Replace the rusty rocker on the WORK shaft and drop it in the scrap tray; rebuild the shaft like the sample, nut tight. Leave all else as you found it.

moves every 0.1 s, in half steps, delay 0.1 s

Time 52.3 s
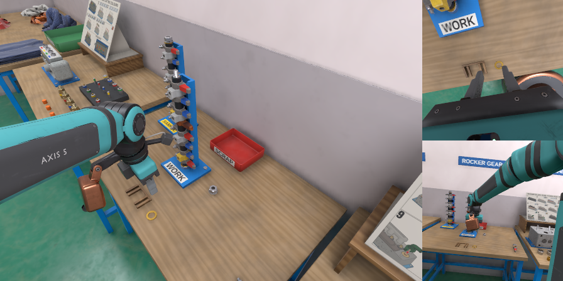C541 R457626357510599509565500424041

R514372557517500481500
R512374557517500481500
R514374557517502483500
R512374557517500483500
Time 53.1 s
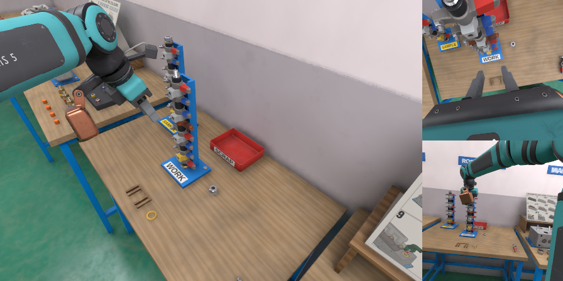C541 R462583377531592526565499424038

R534406559513500486500
R551440564508500490500
R564476561
R562498553
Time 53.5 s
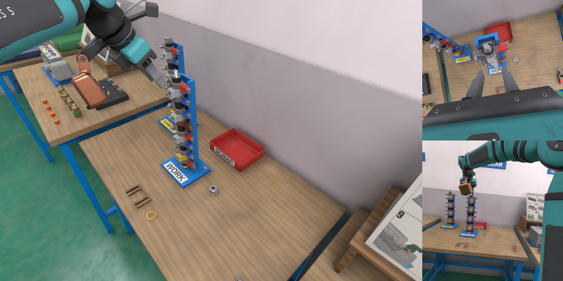C541 R468568389538587532565500424038

R551510538
R537514528
R519512515
hold
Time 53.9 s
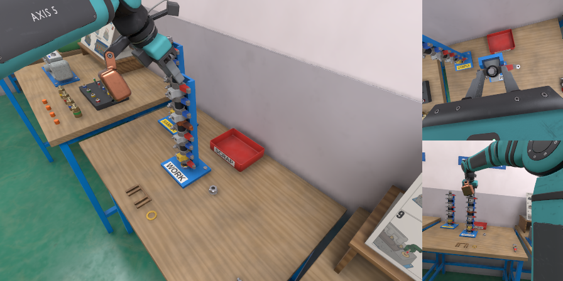C541 R477570396538587532565500424038

hold
hold
R500496496500500500462
hold
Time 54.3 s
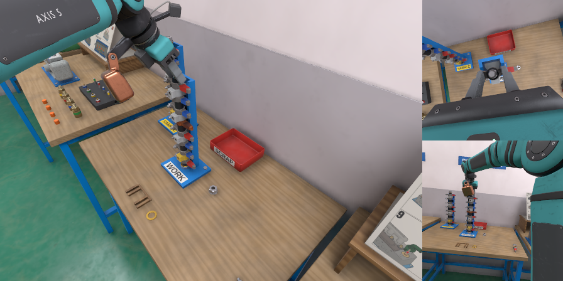C541 R477570397538587532565500424032

hold
hold
R498482498
R498456498
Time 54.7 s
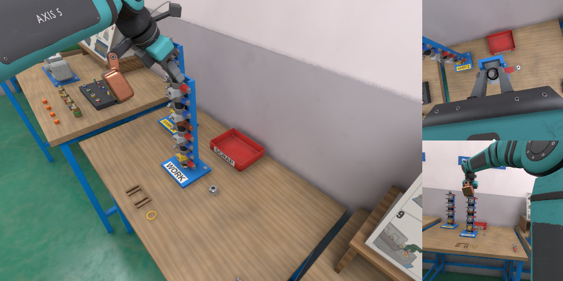C541 R477570396538587532565500424024

R494434506
R487430519500502500500
R476458545
R465508569
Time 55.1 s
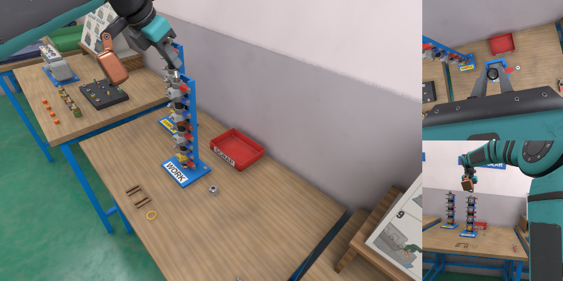C541 R476560399538587532565500424024

R457548584
R452570590
R455576584
R461584576
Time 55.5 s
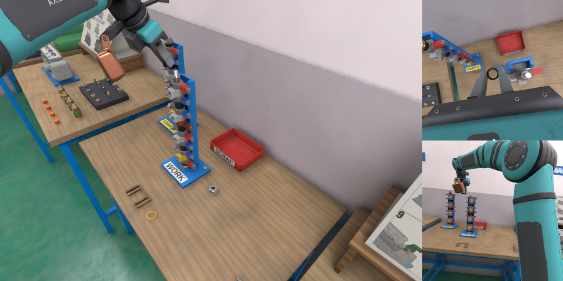C541 R468568414539587531564499423024

R474596561
R484608545
R495616528
R503620516
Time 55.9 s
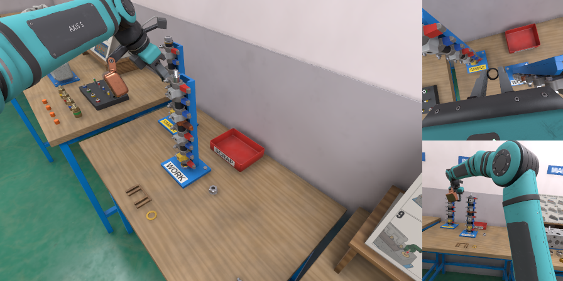C541 R464587425539587532564499423024

R510622508
R512622502
R512622502
R512622502
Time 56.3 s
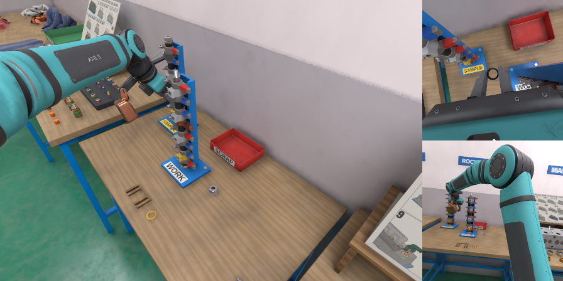C541 R466610428538587532564500423024

R514622503
R514622503
R512618500
R510614500
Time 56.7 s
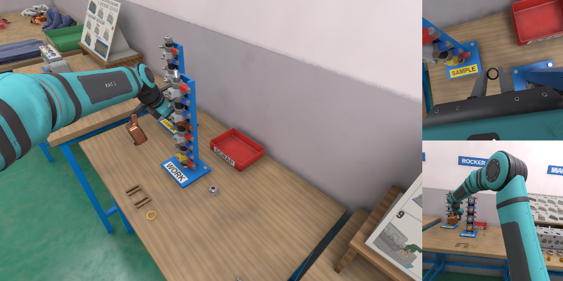C541 R468636429538587532564500423024

R506602500
R502588500
R500566498
R500544496
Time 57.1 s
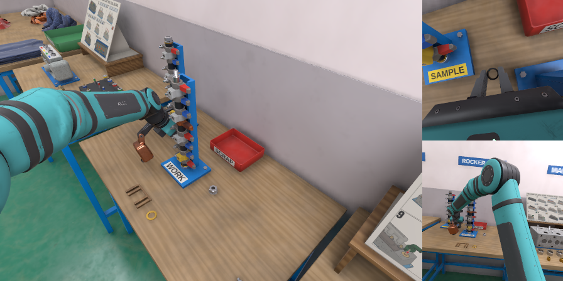C541 R469652429538587532564500423024

R500524498
hold
R498500498
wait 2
R498500498500500500514
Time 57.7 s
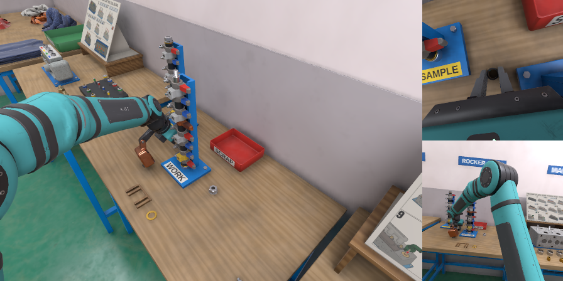C541 R470656429538587532564500423024

R498500498500500500513
hold
hold
R500482498
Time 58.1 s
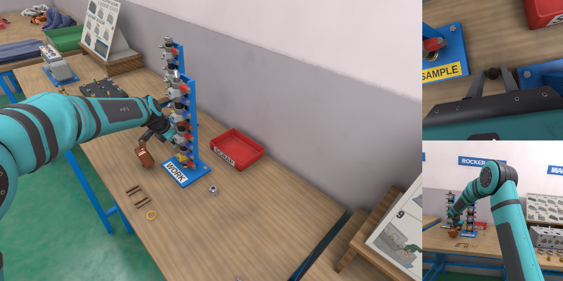C541 R469656429539587532564500423037

R500458498
R490426492500500500505
R475406477
R457400462500500500508
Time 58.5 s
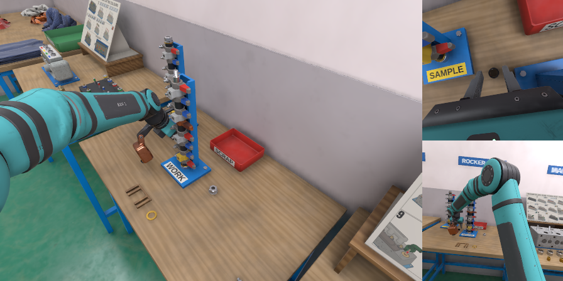C541 R468646428538587532564499424042

R442402448
R434408441500500500508
R428412439
R430412439500500500508
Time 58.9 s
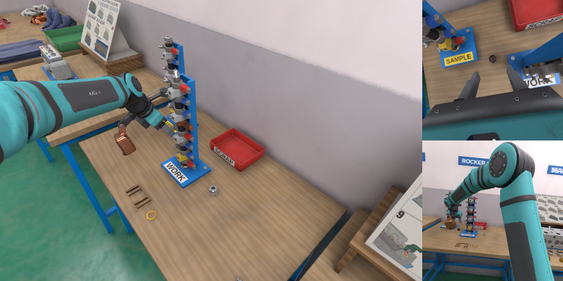C541 R458631420538587532564500424058

R430412437
R441410436500500500510
R453404434
R477398433500500502509
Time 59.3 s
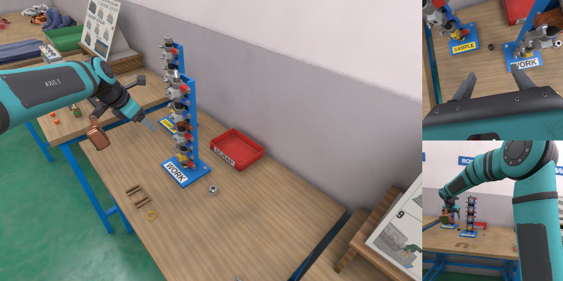C541 R446616408539586532565500424076

R501394434
R527396437500500500508
R546400442
R560402444500500500508
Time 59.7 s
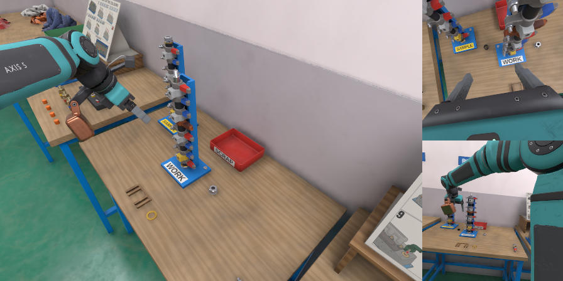C541 R448595396538587532565500424093

R564404447
R568404449500500500508
R568408455
R573422477
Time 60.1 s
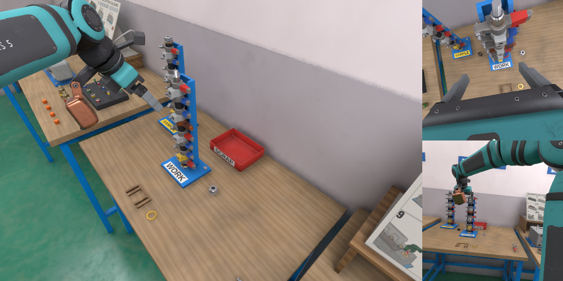C541 R459580388538587532565500424109

R574448507
R571476533
R562498545
R551508538
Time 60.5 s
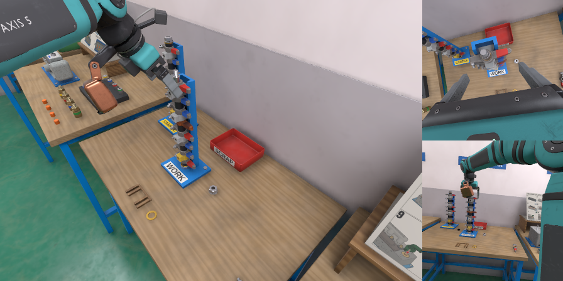C541 R473572391537587532565500424109

R537514528
R523510517
R512506506
hold
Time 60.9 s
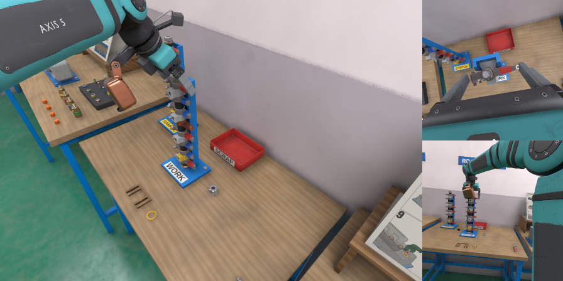C541 R479574395538587532565500424109

hold
hold
hold
R498498498500500500460
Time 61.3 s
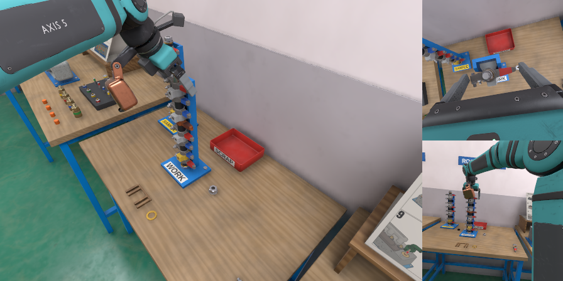C541 R479575395538587532565500424109

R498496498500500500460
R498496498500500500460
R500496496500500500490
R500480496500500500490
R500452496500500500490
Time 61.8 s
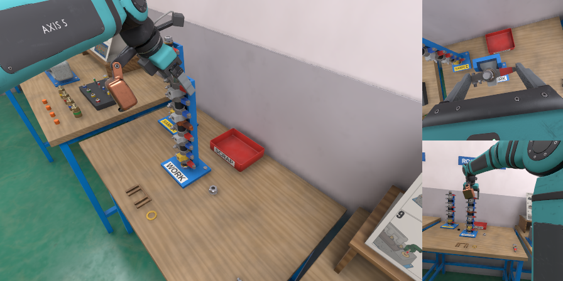C541 R479575395538587532565500424097

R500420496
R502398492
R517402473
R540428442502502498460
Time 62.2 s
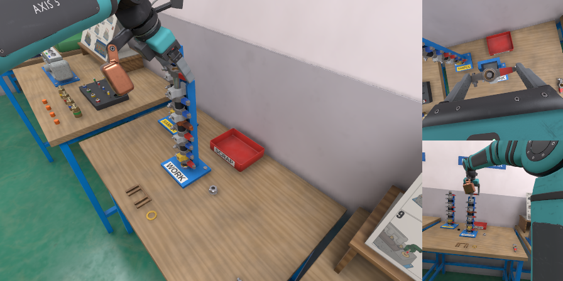C541 R479564395538587532565500424099

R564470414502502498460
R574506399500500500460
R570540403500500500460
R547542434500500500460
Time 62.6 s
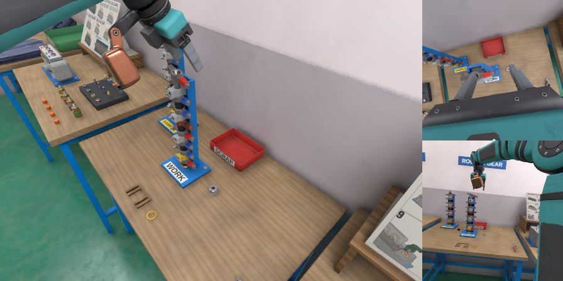C541 R488556382538587532565500424060

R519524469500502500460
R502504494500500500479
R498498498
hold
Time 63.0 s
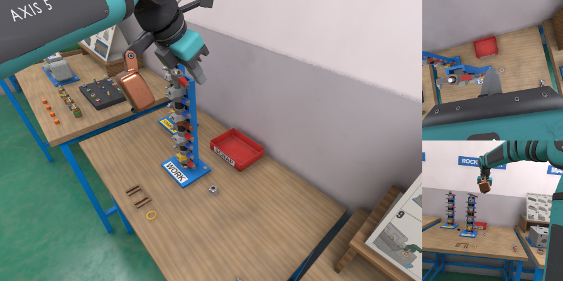C541 R494561375538587532565500424000

R500496496500500500540
R494496506502500502540
R483494521506502506540
R468490541510504510540
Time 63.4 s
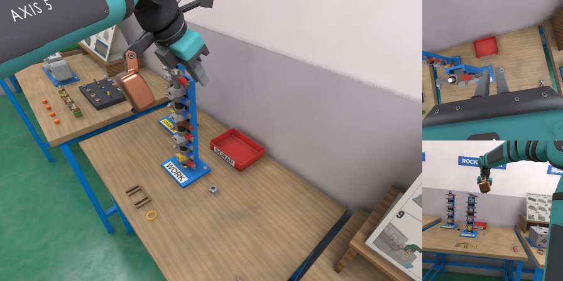C541 R494561375538587533565500424025

R456486556512504512540
R449484566513506515540
R447488570513506515526
R454500560515506517500
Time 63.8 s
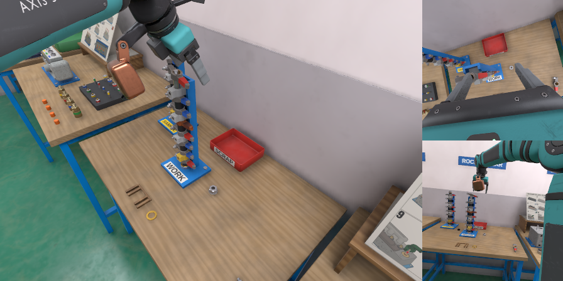C541 R487560384532587537562510422104

R462522545515504517500
R475536525512502512500
R483540513
R490534506504500502500
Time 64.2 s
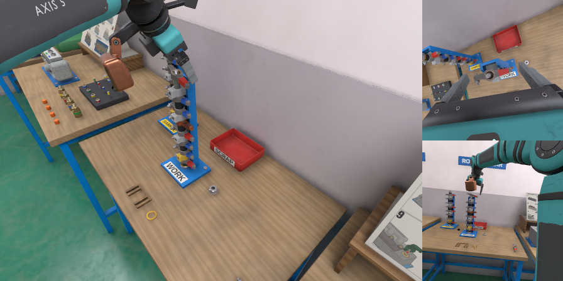C541 R480564394525586543558523421110

R494524502
R498512498
hold
hold
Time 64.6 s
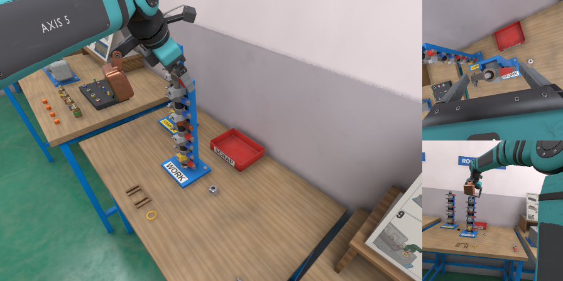C541 R479568395525586545557524422110

hold
R498496498500500500460
R498496498500500500460
R498496498500500500460
R500498496500500500490
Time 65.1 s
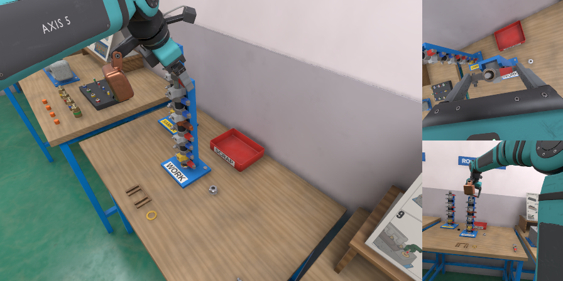C541 R479568395525586544558524422098

R500496496498500498490
R500494496490496490490
R500492498483494481500
R500484498477490473500
R498472498477492473500
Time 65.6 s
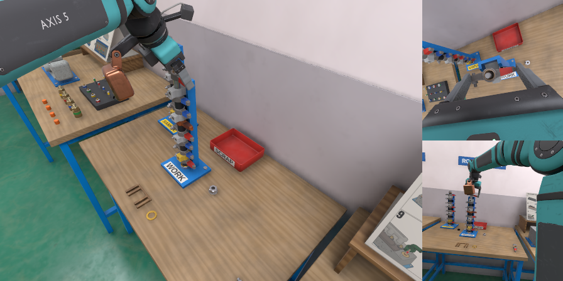C541 R479568395530587539561514422097

R498450496483494481500
R494442488
R482466461
R467510433
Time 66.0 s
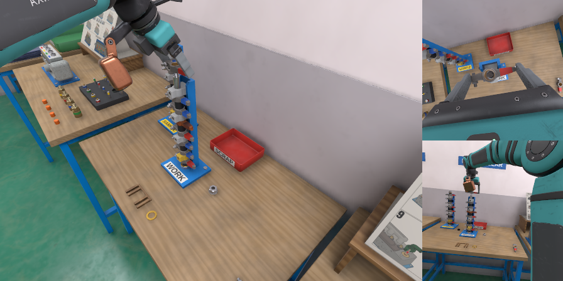C541 R478560394538587532564500423097

R457552414
R462578410
R479594415
R499600420
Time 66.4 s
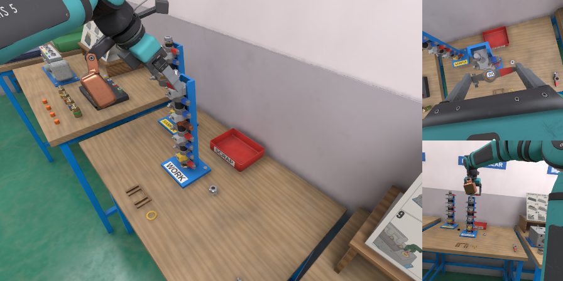C541 R472568382538586532564500423097

R523602429
R543602438
R558602446500500500500
R566600451
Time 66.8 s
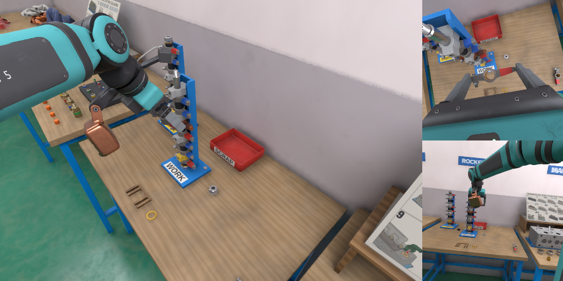C541 R475587369538587532565500424097

R570598453
R572596453
R572596453
R572596453
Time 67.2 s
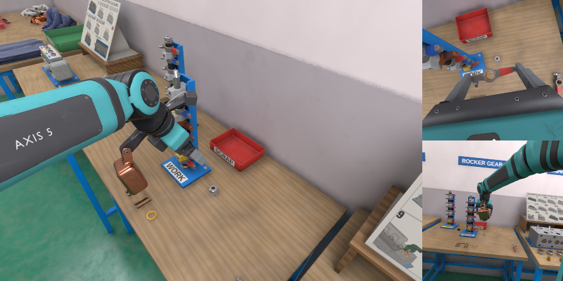C541 R488606361538587533565500424097

R572596453
R572598455
R572598455
R570600455
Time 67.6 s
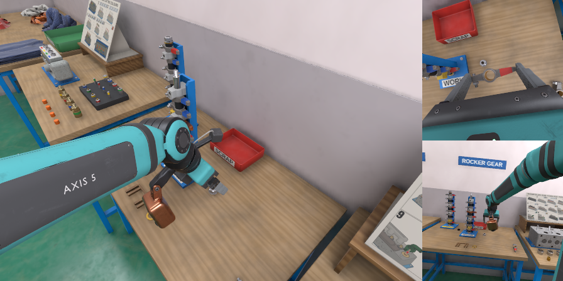C541 R501624353538587533565500424097

R564598457
R555596464
R535590477
R516578489
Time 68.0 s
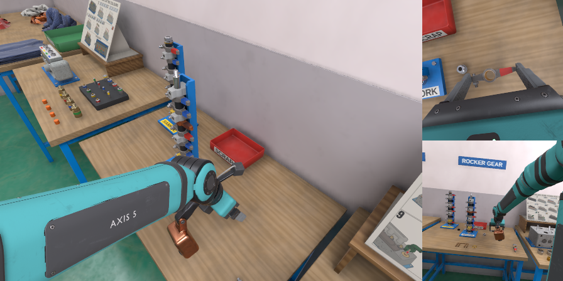C541 R513643345538587533565500424097

R502556494
R500534498
R498514498
hold
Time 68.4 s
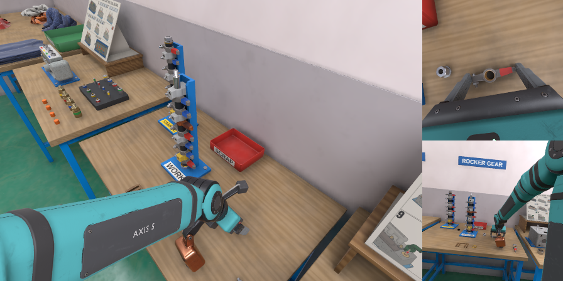C541 R515655344538586532564500424097

hold
R498504498498500500514
hold
hold
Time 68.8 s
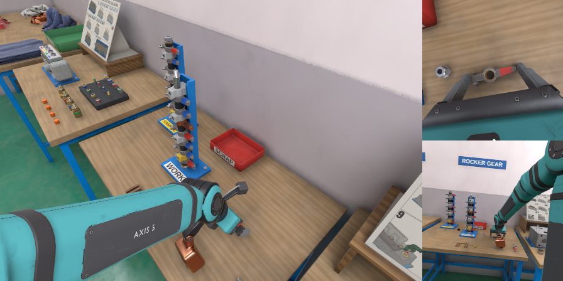C541 R515656344538586533564500423110

hold
R500490498
R500466498
R496436502
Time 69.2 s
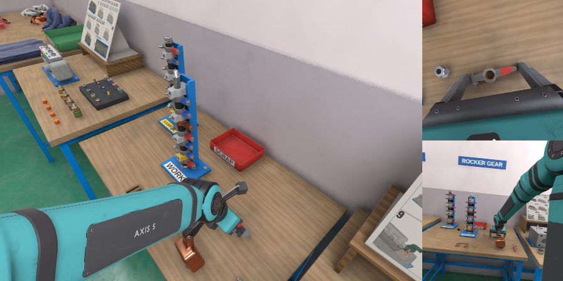C541 R515655344538587532564500424110

R479408513
R461396526500500500494
R442396538
R432400545500500500492
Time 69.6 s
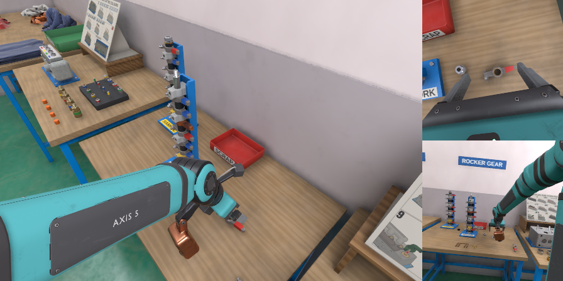C541 R509637348538587532564500423104

R426404549
R424406551500498500491
R424406551
R424404551502500500492
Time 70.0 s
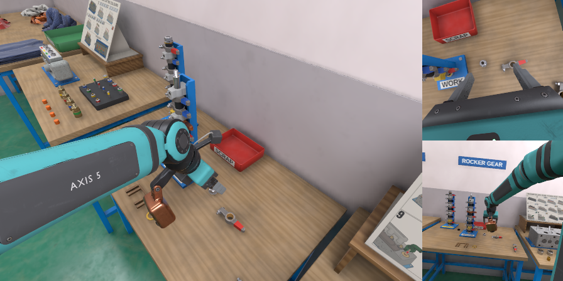C541 R496620357538587532565499424086

R426404551502500500500
R426404551502500500492
R426404553
R426406553500500500491
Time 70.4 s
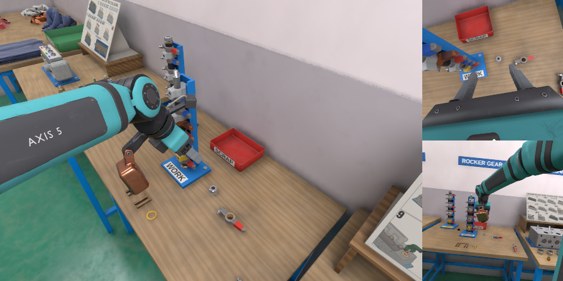C541 R484605366539586532564500423070

R428406555
R430406557500498500491
R432406559
R443412562502498502490
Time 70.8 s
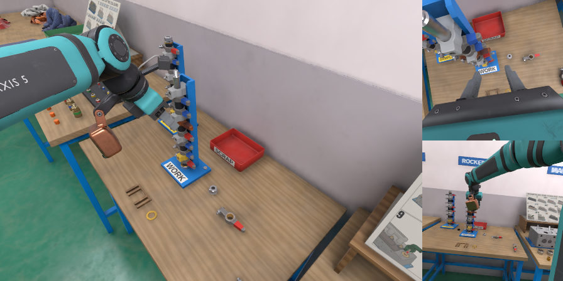C541 R469586378539587532565499424052

R481432565
R521456567502500500500
R550484560
R554502550
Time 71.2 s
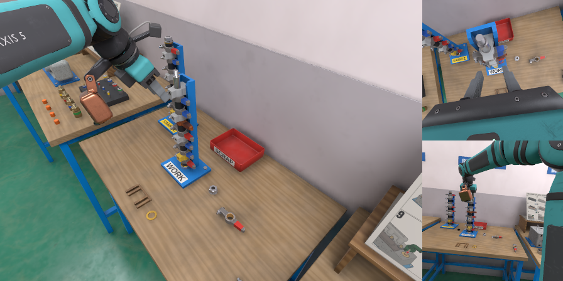C541 R470577390538587532564500424042

R547512536
R533514523
R518508513
hold
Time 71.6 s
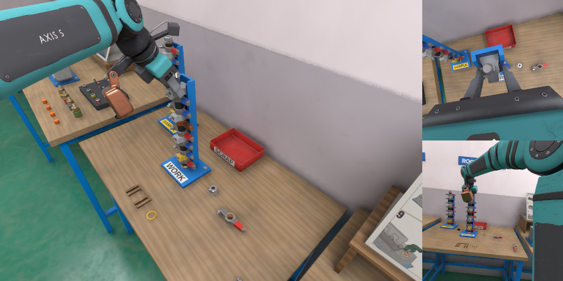C541 R476580396538587532565500424042

hold
hold
R500498496500500500460
R500498496500500500460
R500498496500500500460
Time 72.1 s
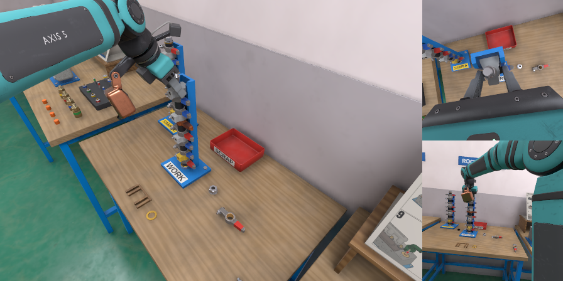C541 R477580396538587532565500424032

R500498498500500500490
R500490498500500500490
R500466498500500500490
R500436496
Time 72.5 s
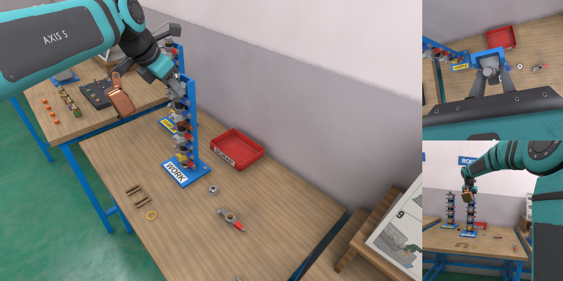C541 R477580396538587532565500424030

R500410496
R500400492
R509408478
R518434457
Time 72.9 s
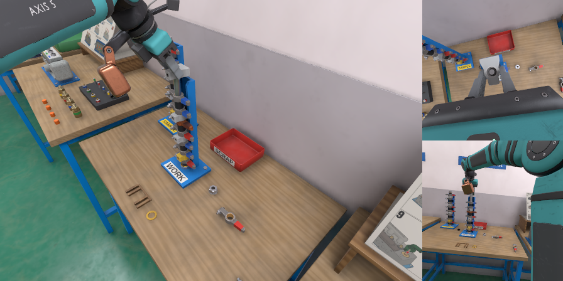C541 R477565395538587532565500424030

R529486433
R533536415
R536570405
R534578403
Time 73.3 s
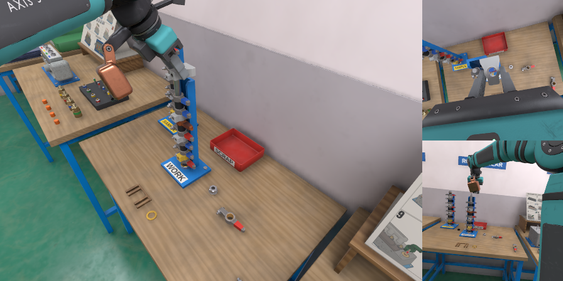C541 R483566381538586533565500424030

R528586411
R519594419
R509604430
R499610438
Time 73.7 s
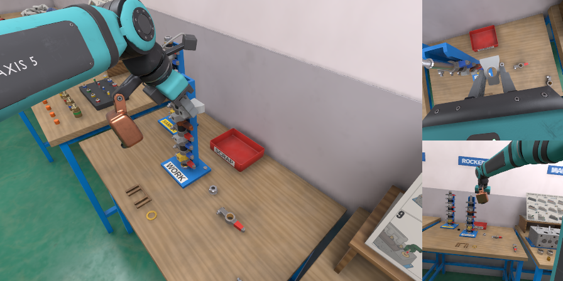C541 R487583367538586533565500424030

R490614448
R486616453
R484618457
R482618459
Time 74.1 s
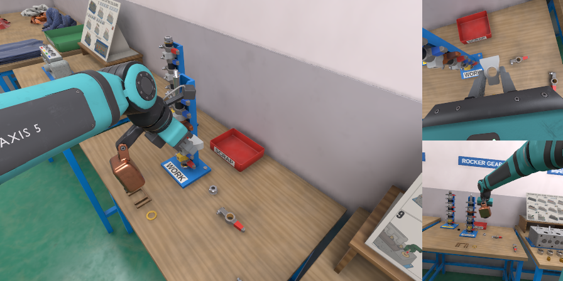C541 R485605358539586532565500424030

R482618459
R482616459
R482618459
R482618459
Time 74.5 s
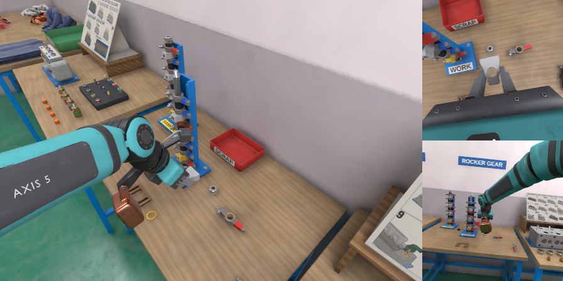C541 R482624352539586532565500424030

R483614463
R487608469
R491594480
R494578488
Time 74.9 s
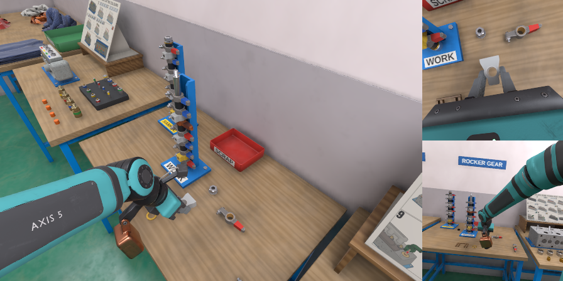C541 R480646346539586532565500424030

R498554496
R500534498
R500514498
hold
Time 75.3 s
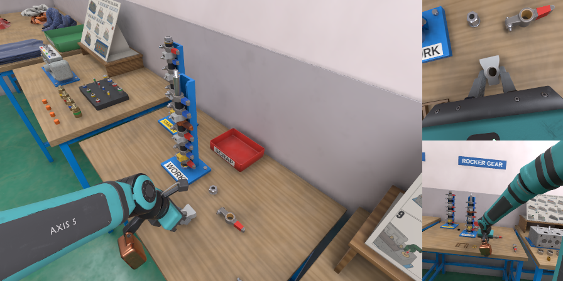C541 R480656346538587532565500424030

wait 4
R500500500
hold
hold
R500500500500500500514
R500500500500500500512
hold
